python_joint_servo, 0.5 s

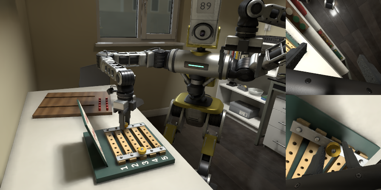R joints 89 48 -92 104 -91 88 143, 441 -203 56, 0 0 -100, -100 -5 0, 37. L joints 149 47 -109 111 -45 101 -119, 317 192 321, 0 0 -100, 0 100 0, 110. Torso joints 287. Base. Camera 1116 202 486, -84 -41 -35, -45 89 4
right.servo_j([1.561, 0.838, -1.610, 1.816, -1.588, 1.527, 2.497])
right.gripper.move(0.037)
left.servo_j([2.596, 0.829, -1.910, 1.930, -0.792, 1.763, -2.081])
left.gripper.move(0.110)
torso.move(0.287)
base.move(0.000, 0.000, 0.000)

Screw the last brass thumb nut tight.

right.servo_j([1.562, 0.840, -1.613, 1.818, -1.589, 1.526, 1.438])
left.servo_j([2.596, 0.829, -1.910, 1.931, -0.793, 1.762, -2.081])
